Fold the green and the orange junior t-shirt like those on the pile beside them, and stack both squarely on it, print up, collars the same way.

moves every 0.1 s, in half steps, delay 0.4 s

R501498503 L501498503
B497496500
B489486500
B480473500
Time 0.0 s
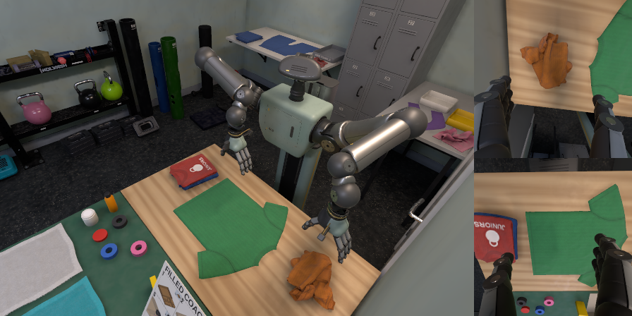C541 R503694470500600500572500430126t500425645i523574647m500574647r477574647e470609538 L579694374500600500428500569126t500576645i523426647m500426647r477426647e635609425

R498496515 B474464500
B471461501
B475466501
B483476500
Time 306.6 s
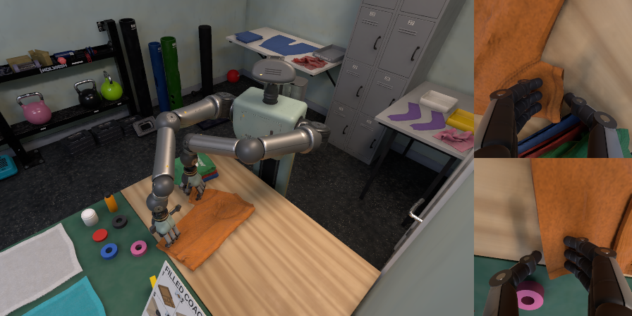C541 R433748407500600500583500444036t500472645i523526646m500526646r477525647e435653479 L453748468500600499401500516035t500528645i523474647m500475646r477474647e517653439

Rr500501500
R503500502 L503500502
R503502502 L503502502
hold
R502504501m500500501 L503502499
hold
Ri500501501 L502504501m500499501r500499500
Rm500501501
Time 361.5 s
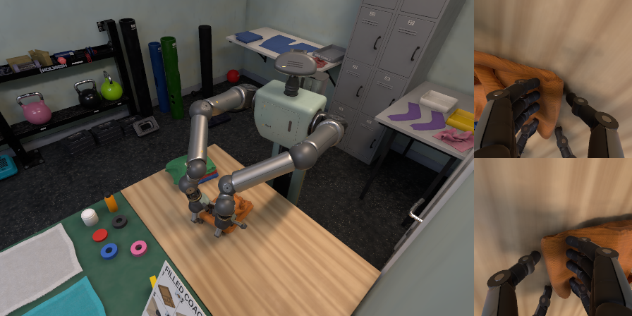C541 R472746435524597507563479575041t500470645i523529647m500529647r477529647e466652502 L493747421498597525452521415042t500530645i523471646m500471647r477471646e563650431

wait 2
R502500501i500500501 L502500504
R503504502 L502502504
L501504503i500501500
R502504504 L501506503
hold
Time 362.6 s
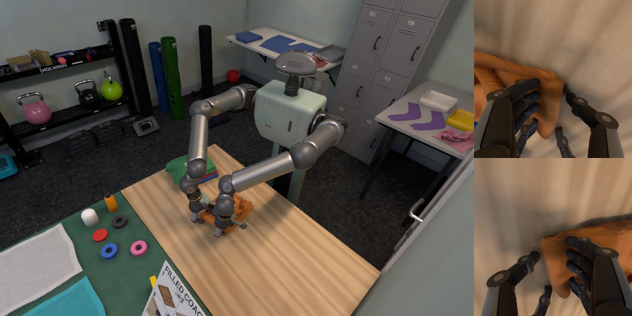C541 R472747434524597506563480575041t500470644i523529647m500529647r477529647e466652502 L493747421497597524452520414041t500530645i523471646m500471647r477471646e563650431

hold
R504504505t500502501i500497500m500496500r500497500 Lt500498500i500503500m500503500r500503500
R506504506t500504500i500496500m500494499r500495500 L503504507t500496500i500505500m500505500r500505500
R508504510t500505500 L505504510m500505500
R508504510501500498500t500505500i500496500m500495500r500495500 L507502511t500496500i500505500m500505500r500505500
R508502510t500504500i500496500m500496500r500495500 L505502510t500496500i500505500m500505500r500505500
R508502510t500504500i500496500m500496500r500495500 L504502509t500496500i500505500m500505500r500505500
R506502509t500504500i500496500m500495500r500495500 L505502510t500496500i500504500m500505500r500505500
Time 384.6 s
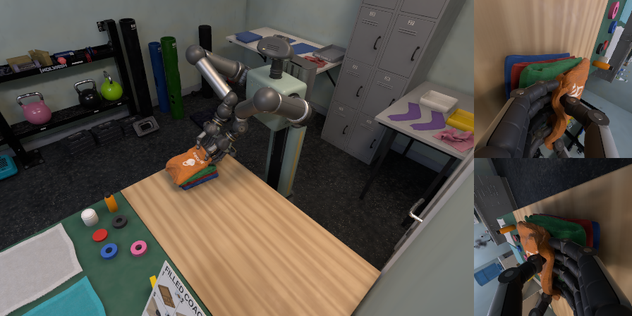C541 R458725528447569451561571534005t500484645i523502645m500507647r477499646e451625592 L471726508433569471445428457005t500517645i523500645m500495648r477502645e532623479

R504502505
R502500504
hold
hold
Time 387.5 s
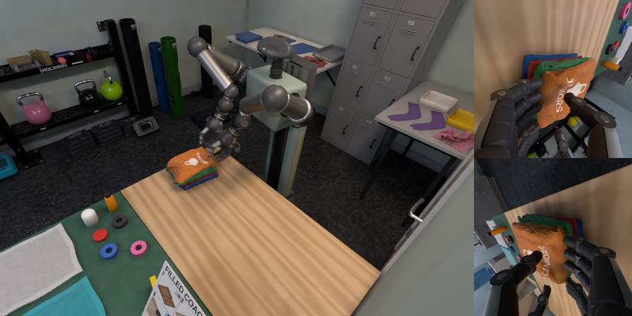C541 R464720534455577455568562539034t500473645i523525647m500525647r477525646e453616601 L479722512441577477437438454034t500527645i523475647m500475646r477475646e542617475

R498468503512498484500e492494551 L508468495511500483500
R496468502511498483500 L503468495511502483500
R494468501511498483500 L501466494509502485500
R494466501509498485500 L501466494511502486500
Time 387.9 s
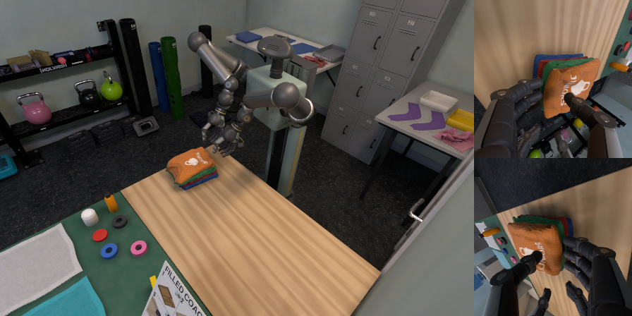C541 R468714538463584460573553543034t500473645i523525647m500525647r477525646e452613612 L484715513449584482431447451034t500527645i523475647m500475646r477475646e553614471

R492464502511500486500 L501466491512502484500
R489466503511500486500 L497466489511502483500
R490468501509498485500 L495466490509502485500
R494480501506498490500 L496480495505500491500
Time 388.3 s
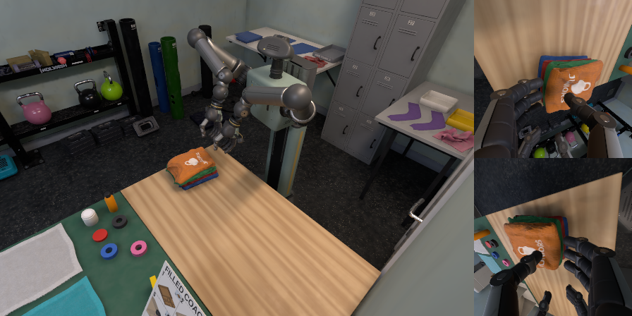C541 R467708538475591467578539548034t500473645i523525647m500525647r477525646e450613621 L485709512459591490425460448034t500527645i523475647m500475646r477475646e561614468

hold
L502498501500500500500
R502498501
hold
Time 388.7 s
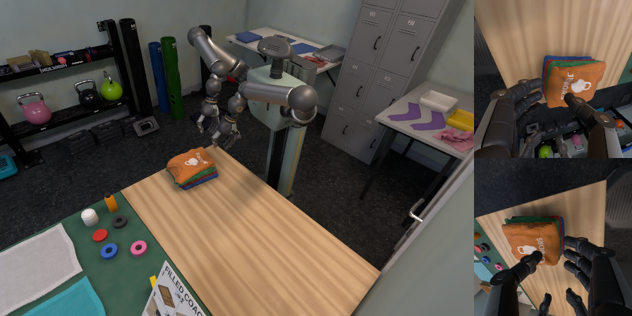C541 R465701538486595474582526551034t500473645i523525647m500525647r477525646e450613625 L484702509470595498420473446034t500527645i523475647m500475646r477475646e564614467

L502500501
hold
R502500501 L502500501
R500502500 L502502501
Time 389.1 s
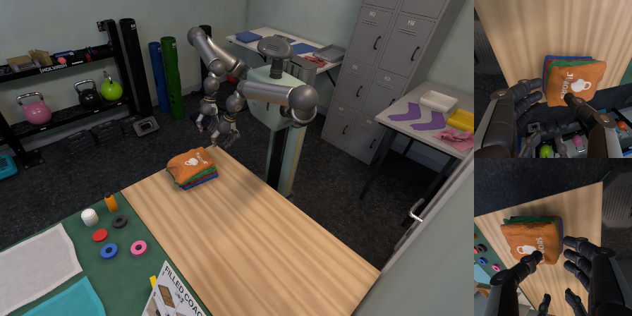C541 R465701538486596474582526552034t500473645i523525647m500525647r477525646e450613625 L484702509470595498420474446034t500527645i523475647m500475646r477475646e564614467

hold
hold
L502498501
hold
R501494503t500496500i500503500m500503500r500504500 L495492492498502499500t500503500i500496500m500496500r500496500e499494506
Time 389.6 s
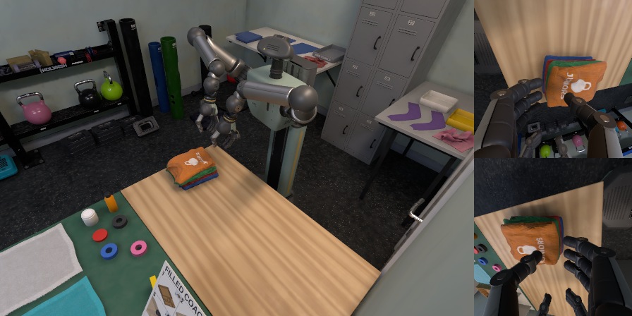C541 R465701538486596474582526552034t500473645i523525647m500525647r477525646e450614624 L484702509470595498420474446034t500527645i523475647m500475646r477475646e563614467

R500488504t500493500i500507500m500507500r500507500 L485482482498504496500t500507500i500493500m500493500r500493500e498490508
R498482508t500490500i500510500m500510500r500510500 L471472468498506496500t500510500i500490500m500490500r500490500e492492509
R495476509t500489500i500511500m500511500r500511500 L457462452496510495500t500512500i500489500m500489500r500489500e484490514
R492472509t500488500i500512500m500511500r500512500 L449458442495512492500t500512500i500488500m500488500r500488500e475488522
R492472509501500498500t500490500m500509500 L445464445494512491500t500509500
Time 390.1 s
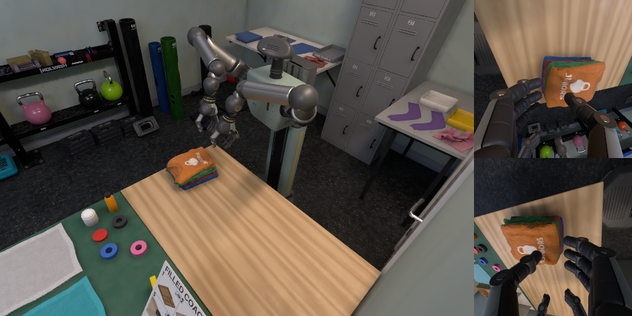C541 R464700539486596474582526552039t500471645i523528647m500528647r477528647e450613625 L483700507472596498419475447040t500529645i523472647m500472647r477472647e563613468

R494472510 L442472445494514491500
R494472510 L442482445494514494500
R493472512 L440490444494518494500
R493470512499500497500e507492519 L438496445494522494500
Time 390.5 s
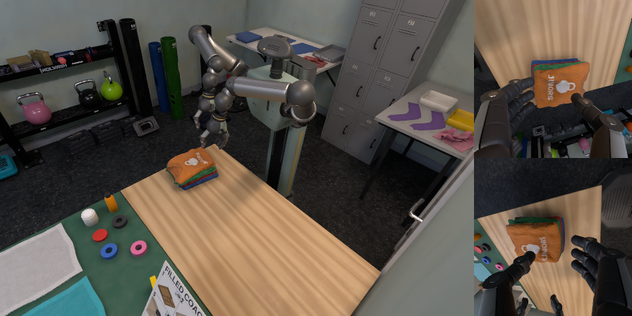C541 R463695540487596475582525552064t500459645i523541647m500540647r477541647e451612629 L472692495477597497414478455065t500542645i523459647m500459647r477459647e559611472

R493472512 L433502449494526494500
R493474512 L429502451493528496500
R493474512 L431504455493526496500e416532545
R495476511 L437506461494522494500
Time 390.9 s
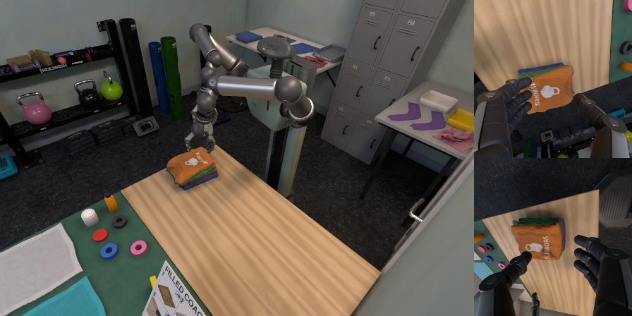C541 R461689543488596475582524552070t500456645i523542647m500543647r477542647e452610633 L458690483483598496407482468069t500544645i523457647m500457647r477457647e547611478

R496482510 L450508471495518497500
R498486508 L460504480496514500500e445536532
R501490506 L480502487497508501500e462530519
L494502494
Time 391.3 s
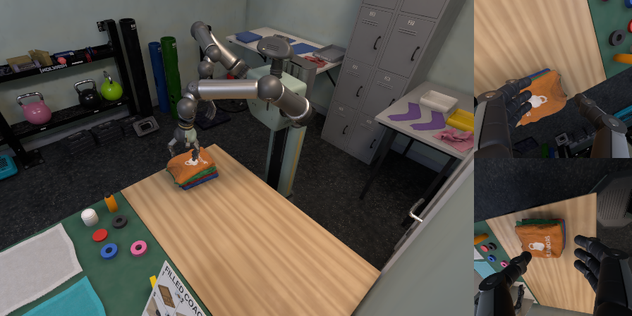C541 R459683545489596474582524552070t500455645i523542647m500543647r477543647e454609637 L444692473487599496402487487069t500544645i523457647m500457647r477457647e530616488

hold
L504498500500500500500
hold
hold
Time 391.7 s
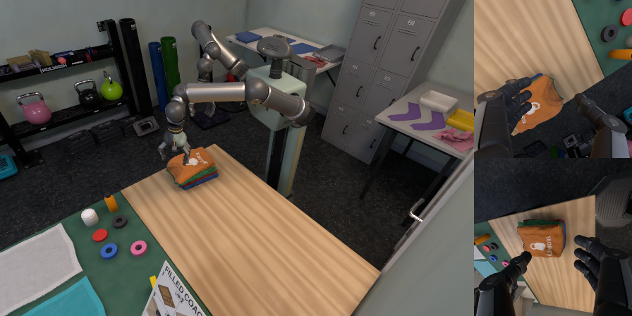C541 R458681546489596474582524552070t500455645i523542647m500543647r477543647e454609638 L437693471488599495401487494069t500544645i523457647m500457647r477457647e522621493

L519496507501496503500
L539492517501490503500
L560486525501484506500
L573484534503482507500
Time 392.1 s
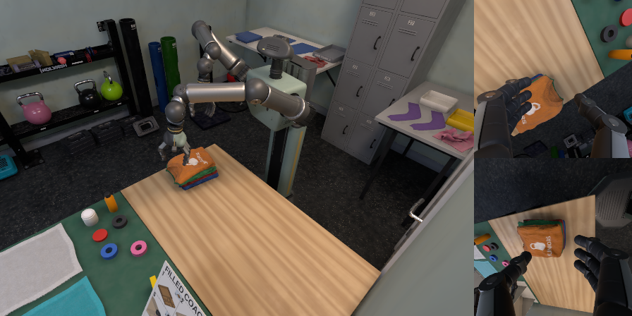C541 R458681546488596474582524552070t500455645i523542647m500543647r477543647e454609638 L437693471488599495401487494069t500544645i523457647m500457647r477457647e522621493

L578482537503480507500
L578482537503480507500
L577484536501480506500
L576484537501480506500e570480475
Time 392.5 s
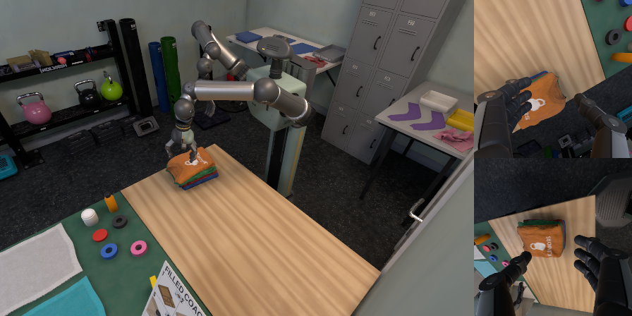C541 R459681546489596474582524552070t500455645i523542647m500543647r477543647e454609638 L448691475484599494403484484069t500544645i523457647m500457647r477457647e536616482

L576484537504480505500e569474486
L576484537504480505500e567484487
L578484537504480505500e563494482
L575484535502480504500
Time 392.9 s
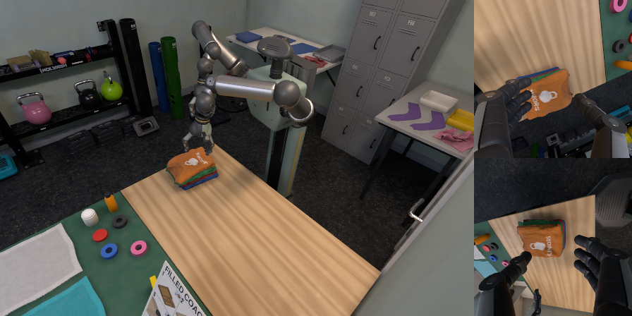C541 R458681546489596474582524552070t500455645i523542647m500543647r477543647e454609638 L465687483480598492408478469069t500544645i523457647m500457647r477457647e553612473

L568486530502482504500e552494492
L559488530502486504500e553484505
L545488523502488504500e540486508
L532492517501492503500e524494503
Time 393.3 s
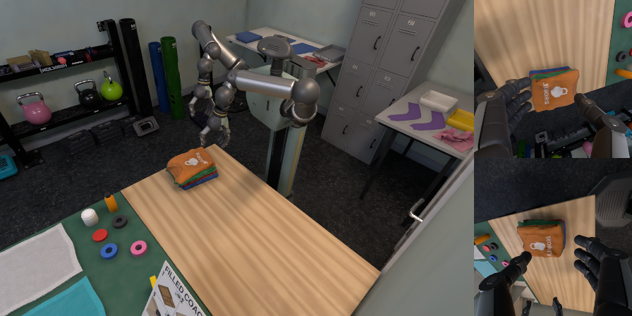C541 R459681546488596474582524552070t500455645i523542647m500543647r477543647e454609638 L481684491476597491415475454069t500544645i523457647m500457647r477457647e568609470

L515496509
hold
L502500501501500498500
L502500501
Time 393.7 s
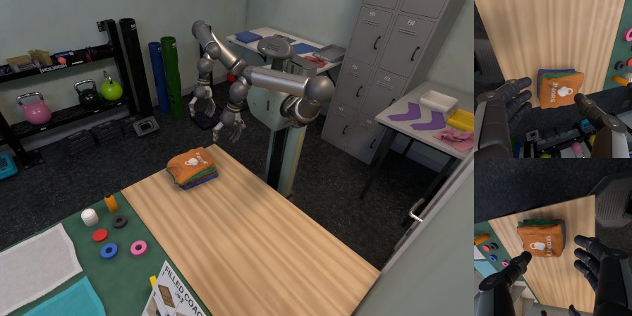C541 R459681546488596474582524552070t500455645i523542647m500543647r477543647e454609638 L491682495474596489420472446069t500544645i523457647m500457647r477457647e578607470

L502498501
hold
hold
hold
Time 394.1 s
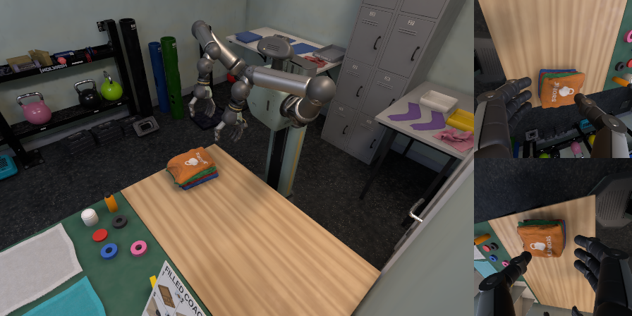C541 R458681546489596475582524552070t500455645i523542647m500543647r477543647e454609638 L492682496474596490420473446069t500544645i523457647m500457647r477457647e578607470

hold
hold
hold
hold
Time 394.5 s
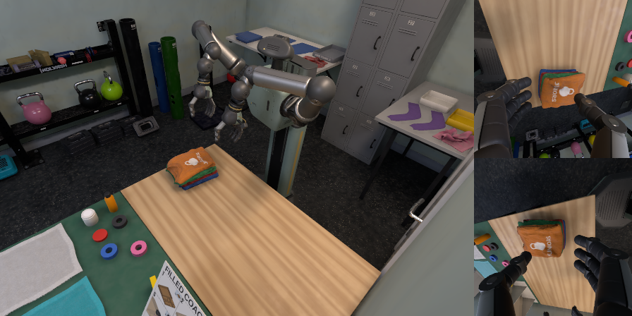C541 R459681546488596475582524552070t500455645i523542647m500543647r477543647e454609638 L492682495474596490420473446069t500544645i523457647m500457647r477457647e578607470

hold
hold
hold
hold
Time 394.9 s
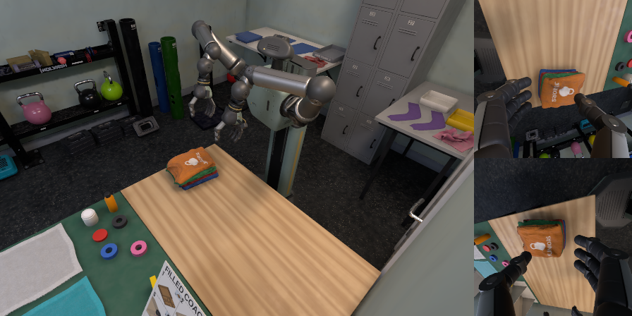C541 R459681546488596475582524552070t500455645i523542647m500543647r477543647e454609638 L492682495474596490420473446069t500544645i523457647m500457647r477457647e578607470

done
